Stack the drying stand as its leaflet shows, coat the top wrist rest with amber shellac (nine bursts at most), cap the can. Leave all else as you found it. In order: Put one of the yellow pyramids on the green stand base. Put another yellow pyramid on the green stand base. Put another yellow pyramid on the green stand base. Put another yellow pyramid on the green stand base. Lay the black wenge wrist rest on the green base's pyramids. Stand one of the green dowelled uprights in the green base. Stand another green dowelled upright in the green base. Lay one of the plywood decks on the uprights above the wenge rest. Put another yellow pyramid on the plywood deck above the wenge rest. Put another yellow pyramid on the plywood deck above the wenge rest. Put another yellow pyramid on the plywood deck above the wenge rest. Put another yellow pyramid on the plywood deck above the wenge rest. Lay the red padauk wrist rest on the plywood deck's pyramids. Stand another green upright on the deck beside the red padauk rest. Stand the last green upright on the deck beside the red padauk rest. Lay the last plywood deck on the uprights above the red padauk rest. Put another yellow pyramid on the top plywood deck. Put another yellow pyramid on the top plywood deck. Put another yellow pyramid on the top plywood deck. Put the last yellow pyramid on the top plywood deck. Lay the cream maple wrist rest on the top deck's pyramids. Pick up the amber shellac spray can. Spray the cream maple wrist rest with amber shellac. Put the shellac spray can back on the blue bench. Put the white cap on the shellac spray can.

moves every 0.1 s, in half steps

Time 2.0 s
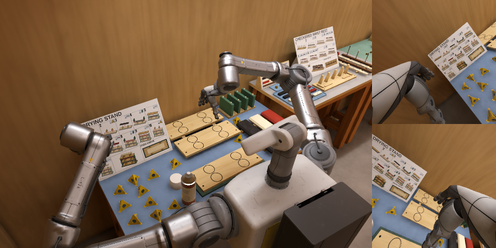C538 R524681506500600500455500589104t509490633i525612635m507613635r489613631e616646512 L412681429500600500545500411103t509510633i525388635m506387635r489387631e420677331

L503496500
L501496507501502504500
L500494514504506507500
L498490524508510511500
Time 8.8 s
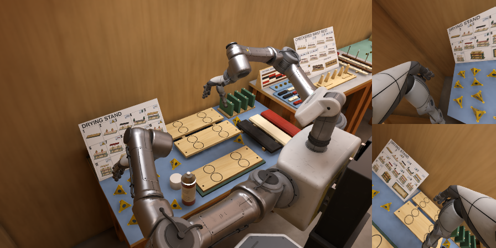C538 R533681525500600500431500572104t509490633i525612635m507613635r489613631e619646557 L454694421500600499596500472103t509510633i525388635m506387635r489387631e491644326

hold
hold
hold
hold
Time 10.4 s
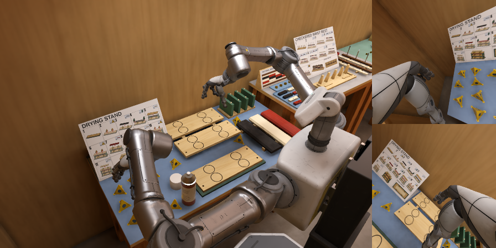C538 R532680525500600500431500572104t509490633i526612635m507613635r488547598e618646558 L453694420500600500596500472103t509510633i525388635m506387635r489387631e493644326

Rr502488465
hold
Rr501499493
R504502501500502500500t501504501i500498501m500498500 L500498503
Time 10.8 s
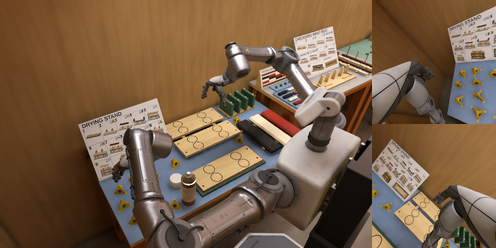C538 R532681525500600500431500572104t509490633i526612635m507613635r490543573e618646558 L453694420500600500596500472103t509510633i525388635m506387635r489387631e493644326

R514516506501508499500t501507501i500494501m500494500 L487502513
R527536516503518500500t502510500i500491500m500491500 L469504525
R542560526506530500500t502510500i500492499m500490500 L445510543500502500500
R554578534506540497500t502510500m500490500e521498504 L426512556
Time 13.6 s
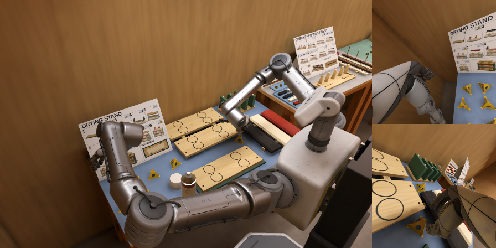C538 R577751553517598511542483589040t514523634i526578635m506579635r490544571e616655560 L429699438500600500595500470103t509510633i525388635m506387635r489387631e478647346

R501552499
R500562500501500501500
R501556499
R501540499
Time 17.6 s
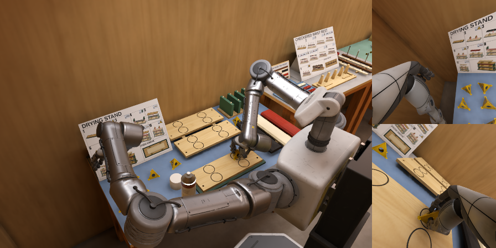C538 R566758516500598520447483583021t515531634i526568636m507569635r489545564e591658549 L429699439500600500595500470103t509510633i525388635m506387635r489389631e477647346

Li501500500r499555485
Lr500562458
Lr501543444
Lr502515458
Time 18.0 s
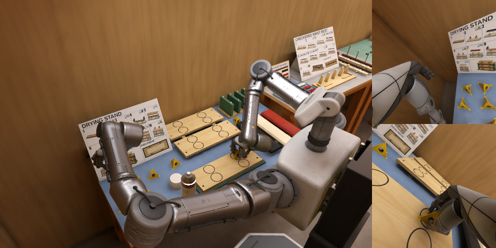C538 R566758516500598520447483583021t515531634i526568636m507569635r489545564e591658549 L429699439500600500595500470103t509510633i526388635m506387635r488457582e477647347

hold
Lr501500494
Rt501504499i499497499 L504498501t501496501i500502501m500502500
Rt500501500i500499500m500499500 L514506514501502501500t501493501i500506501m500505500
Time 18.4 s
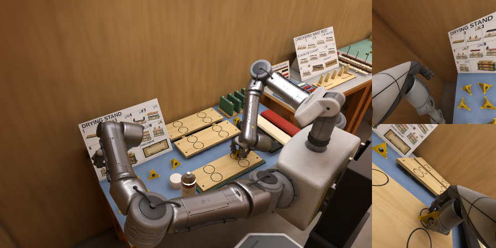C538 R566758516500598520447483583021t515531634i526568636m507569635r489545564e591658549 L429699439500600500595500470102t509508634i526389635m506388635r490457571e477647347

R501496501t500499500i500501500m500501500 L527518530500506503500t501491500i500509500m500508500
R501480501 L544534550500510506500t502490500i500508499m500510500
R503458500t500499500i500501500m500501500 L558548567500514506500t502490500m500511500
R504440501t500499500i500502500m500502500 L567556580499516507500t502490500i500505499m500511500
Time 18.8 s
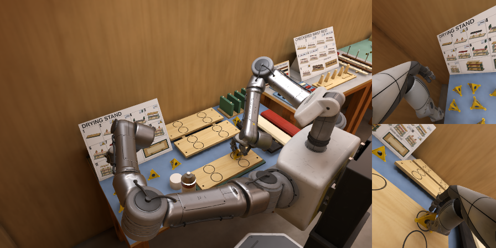C538 R566752516500598520447483583023t515530634i526569636m507570635r489545564e592654549 L438708450497600500593503462078t511495634i526400635m506401635r490457571e474648352

R507434510499504501500t499495500i500506500m500505500r500499503 L574560587500516508500t502490500i500507500m500511500e467514575
R525442543497518503500t499492500i500509500m500508500r500499505 L577562590500516508500t502489500i500510500m500511500e467516583
R548454577497532503500t499494500m500507500r501499505 L579562591501518507500t502490500i500511500m500511500e470522592
R566468604494544503500r501500504e634460539 L579564591501518507500t502490500i500511500m500511500
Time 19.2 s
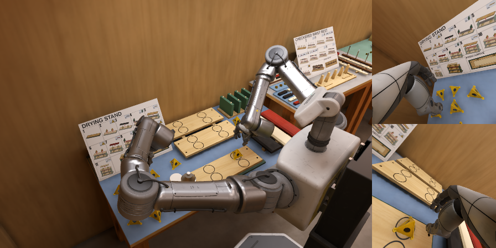C538 R572741527501598518461483590039t514523634i526578636m507578635r489543569e606643553 L453721469491600501587508451052t513482634i526412635m506415635r490457571e468652369

R576480611493550504500e645472536 L577564590500518508500t500498500i500511500m500505500
R583484612494554506500r500500501e650484529 L576564588500518508500t500498500i500505500m500504500
R593486608494554506500e653492518 L574564587500518508500t500498500i500504500
R598484602494554506500 L574562587501516507500t500493499i500502500m500505499
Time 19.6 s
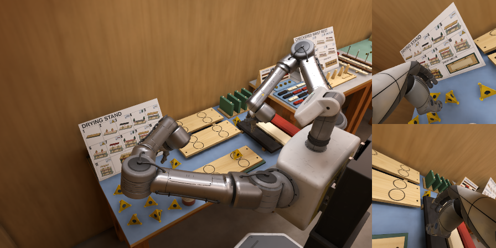C538 R590738549503599512498488599040t514523634i526579636m507579635r489544571e638638558 L468735487486599502580512441041t514478634i526420635m506421635r490457571e464659390

R604484597494556506500i500500499 L574562587501516507500t500501500i500501500m501501500
R608484590494556503500 L570560582501516507500t500499500i500501500m500501500
R611484584494556503500 L563554573501514507500t500501500m500498500
R615484577496556504500e620510468 L548538554501512507500m500499500
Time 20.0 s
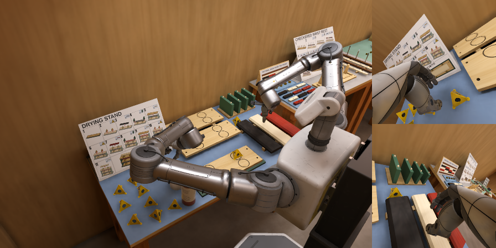C538 R612735568503600506537494593040t514523634i526579635m507579635r489544571e669639555 L482747503482598504573516433039t514477634i526421635m507422635r490457571e466668412

R620484570496556504500e609514463 L531524534501508504500
R616482560496554504500e598516460 L514512514501504501500
R607484549494548503500e581518462
R583488536496538501500 L499500499
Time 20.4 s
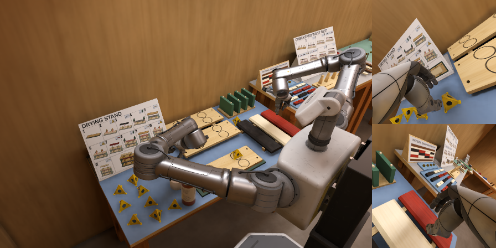C538 R635733579500600501568499573040t514523634i526579635m507579635r489544571e692643546 L484749507480598504570517431039t514477634i526422635m507421635r490457571e468671418

R556492523499526501500
R527494510500512500500
R508496503
hold
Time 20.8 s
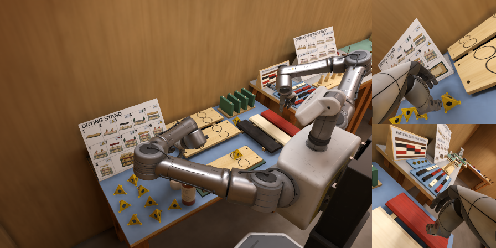C538 R641732582500600500574500567040t514523634i526579635m507579635r489544571e697644543 L484749507480598505570517431039t514477634i526422635m507421635r490457571e468672418

R500498497
hold
hold
R499496496 L499498496
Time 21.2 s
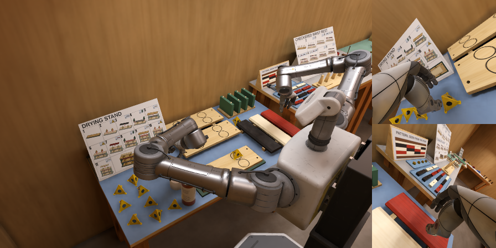C538 R641732582500600500574500568040t514523634i526579635m507579635r489544571e697644543 L484749507480598505570517431039t514477634i526422635m507421635r490457571e468671418

R497496494 L497498494
hold
hold
hold
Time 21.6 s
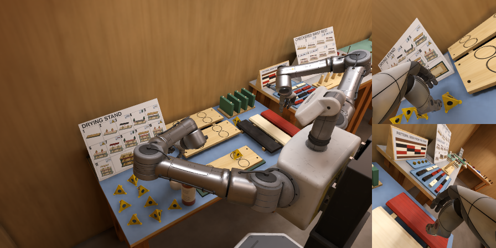C538 R640732581500600500574500568040t514523634i526579635m507579635r489544571e697644543 L484749507480598505570517431039t514477634i526422635m507421635r490457571e467671418

L500514497
L500532497
L500552497
L499562499
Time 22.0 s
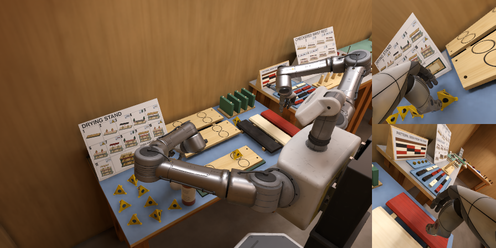C538 R640732581500600500574500568040t514523634i526579635m507579635r489544571e697644543 L484757507481598504570517431039t514477634i526422635m507421635r490457571e468675419

L500556497
L500540497
L501520499
hold
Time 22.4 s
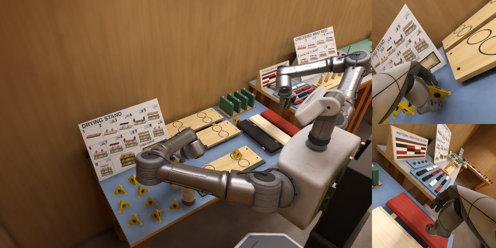C538 R640732581500600500574500568040t514523634i526579635m507579635r489544571e697644543 L484765507480598504570517431039t514477634i525422635m507421635r490457571e468681420

hold
hold
Lt500498500i500503500m500503500
Lt501495500i500506500m500506500
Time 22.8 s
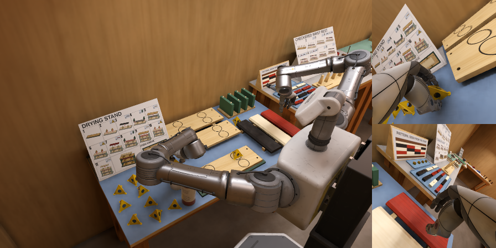C538 R640732581500600500574500568040t514523634i526579635m507579635r489544571e697644543 L484765507480598505570517431036t514476634i526423635m507423635r490457571e468681420

L500498497t501491500i500509500m500509500
Lt500496501i500501500m500501500
Lt500497500i500501500m500501500r500499499
Lt500497499i500502499m500502499r500500497
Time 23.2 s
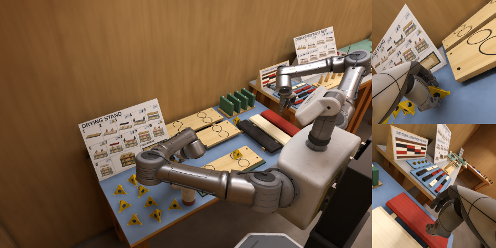C538 R640732581500600500574500568040t514523634i526579635m507579635r489544571e697644543 L484764507480598505570517431026t515470634i526428635m507427635r490456570e468681420

hold
Lr500500497
L500490497t500498500r500500497
L501474499m500501500r500499497
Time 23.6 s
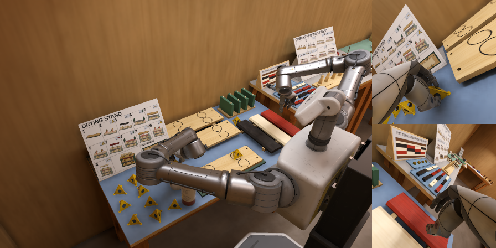C538 R640732582500600500574500568040t514523634i526579635m507579635r489544571e697644543 L484763507480598505571517431023t515469634i526430635m507430634r490457566e468681420

L517454497500496500500
L544440496500490500500t500497499i500502500m500501500
L576440498500480500500t500497499
L606448496500472500500t500497499
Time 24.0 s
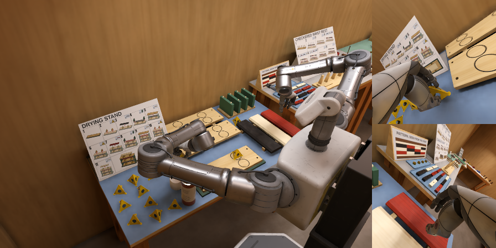C538 R640732581500600500574500568040t514523634i526579635m507579635r489544571e697644543 L494752506480598504577518439021t516468633i526430635m507430635r490456565e470676425

L623460497499468501500t500498500i499502500m500502500r499499499e552500609
L632470497497466500500t500498500e576476631
L634476497497466500500t500498500e599446641
Re494500503 L636478495499466501500t500496500i500502500e618430637
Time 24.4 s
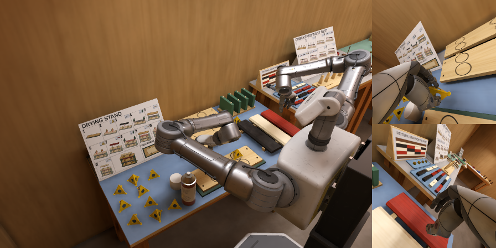C538 R640732582500600500574500568040t514523634i526579635m507579635r489544571e697644543 L521747506480598499589517458021t515468634i525431635m507431635r489455564e484671449

L634480494499464501500m500502500e632432625
L633478495497464500500t500496499i500503500e646432611
L633484495497464500500t500495498i500504499m500503499e655438594
L633490495499464499500t500495499m500503499e651456576
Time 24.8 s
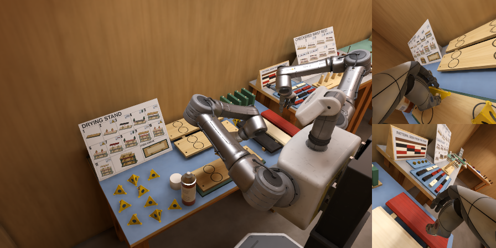C538 R640732582500600500574500568040t514523634i526579635m507579635r489544571e696644543 L548743505481598494597518482020t516468634i526431635m507432635r489455564e512657471

L632504494499466499500t500495499e634502562
L624526495499468499500t500495499e614546550
L599544495499474499500
L564558496499482499500
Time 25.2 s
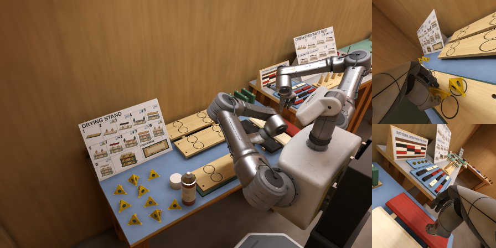C538 R640732582500600500574500568040t514523634i526579635m507579635r489544571e696644543 L571749504482598489598518502019t516468634i526432635m507432635r489455564e536662482

L531556495
L513544496501498499500
L503524497
hold
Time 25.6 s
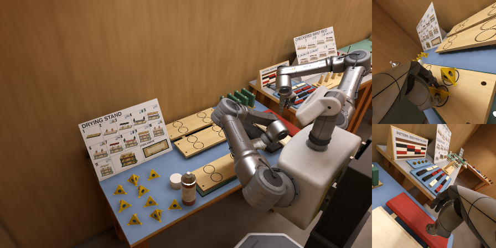C538 R640732581500600500574500568040t514523634i526579635m507579635r489544571e696644543 L574757504483598489598518504019t516467634i526432635m507432635r489455564e541670483

hold
hold
Lt500497500
L500500497t500499500i500501500m500501500
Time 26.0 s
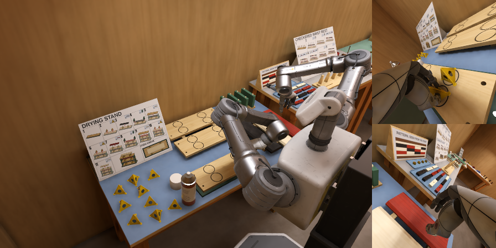C538 R640732581500600500574500568040t514523634i526579635m507579635r489544571e696644543 L574757504483598489598517504019t516467634i526431635m507432635r489455564e541670483

Lt500501500i500499500m500499500
hold
Lt500501500i500499500m500499500
Lt500501500i500499500m500499500
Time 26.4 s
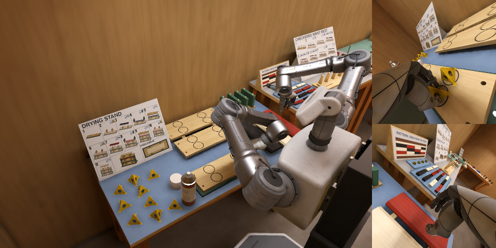C538 R640732582500600500574500568040t514523634i526579635m507579635r489544571e696644543 L574758504483598489598517504022t515469634i527430635m507431635r489455564e541670483

Lt499503500i500497500m500496500
Lt499508500i499492500m500491500r500501502
Lt499508500i499490500m500490500r500501504
Lt499505500i499494500m500494500r500501505
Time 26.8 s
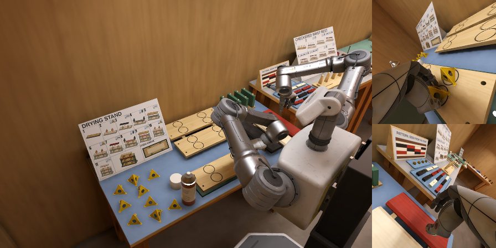C538 R640732582500600500574500568040t514523634i526579635m507579635r489544571e696644543 L574758504483598489598517504039t514476634i526421635m507421635r489456567e541670483

Li500499500m500499500r500501504
Lr500501503
L500494497
L500478497
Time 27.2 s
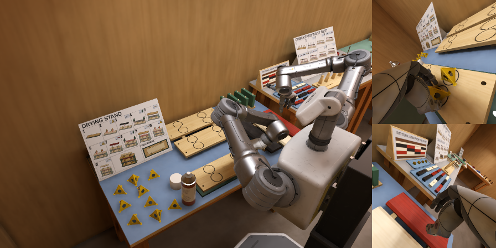C538 R640732582500600500574500568040t514523634i526579635m507579635r489544571e696644543 L574757504483598489598517504039t514477634i526422635m507421635r489457571e541670483

L497458497
L492444494
L480440489
L449442477e458432480
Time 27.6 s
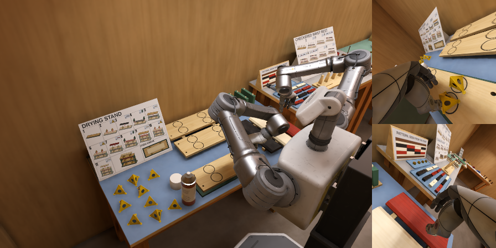C538 R640732582500600500574500568040t514523634i526579635m507579635r489544571e696644543 L571746502483598489598517504039t514477634i526422635m507421635r489457571e537662482

L415448463500502500500e452392466
L390452451500506500500e449372452
L379456445499512501500e433394440
L372462444499518501500e409424430
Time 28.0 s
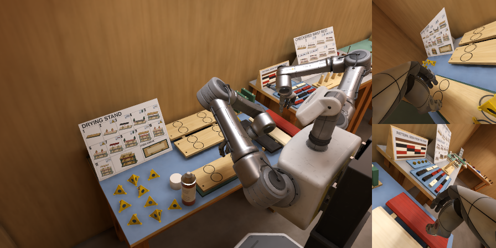C538 R640732581500600500574500568040t514523634i526579635m507579635r489544571e696644543 L548737493483598491598517497039t514477634i526422635m507421635r489457571e526640473

L369472444499524501500e399446423
L367482445499530501500e402452414
L367490445499534501500
L367492445499536501500e392474385
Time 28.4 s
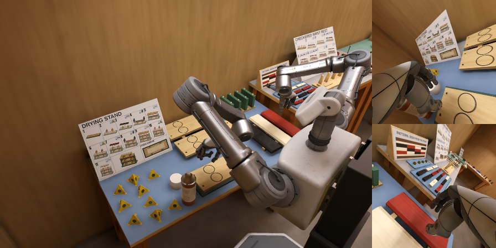C538 R640732582500600500574500568040t514523634i526579635m507579635r489544571e696644543 L521734483481598495596517476039t514477634i526422635m507421635r489457571e505629455

L367492445499536501500
L366494447499536501500
L367494445501538501500
L367498440501544501500
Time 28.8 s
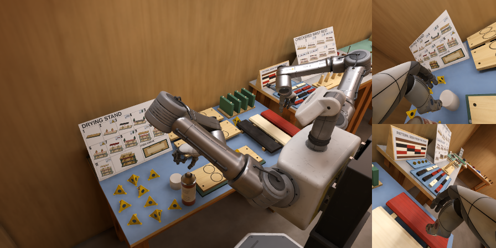C538 R640732582500600500574500568040t514523634i526579635m507579635r489544571e696644543 L494733473481598500586517451039t514477634i526422635m507421635r489457571e484625425

L376504431500550500500
L406518424500558497500e452530280
L438532420503566494500e466564272
L474544416503570494500e487580288
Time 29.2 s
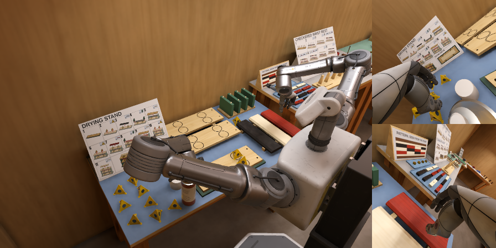C538 R640732581500600500574500568040t514523634i526579635m507579635r489544571e697644543 L477737459485599507558515420039t514477634i526422635m507421635r489457571e474630381

L501550418501570493500e507576319
L522552425503566492500e518560367
L529550435503562492500e519536417
L526540449503548494500e512516460
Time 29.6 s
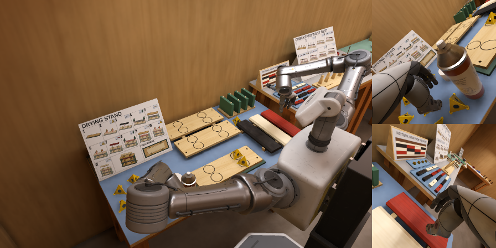C538 R640732581500600500574500568040t514523634i526579635m507579635r489544571e696644543 L481748445494599512518513402039t514477634i526422635m507421635r489457571e476642352

L517528466503532494500e504500490
L510514482501516496500e500494506
L504506493500506497500e497496511
hold
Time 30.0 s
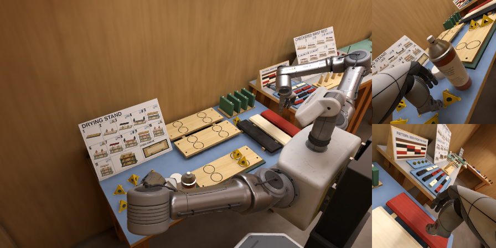C538 R640732581500600500574500568040t514523634i526579635m507579635r489544571e696644543 L483750442497599514507514401039t514477634i526422635m507421635r489457571e477642350

hold
hold
hold
L504514501
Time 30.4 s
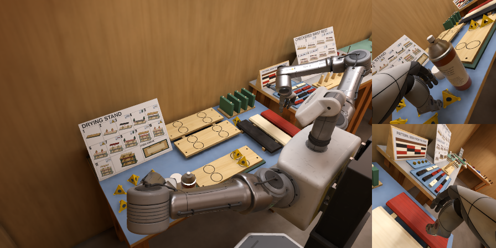C538 R640732581500600500574500568040t514523634i526579635m507579635r489544571e696644543 L483751442497599514508514401039t514477634i526422635m507421635r489457571e477642351

L510532504
L511550506e480568494
L511554506e480572497
L508548503e484560498
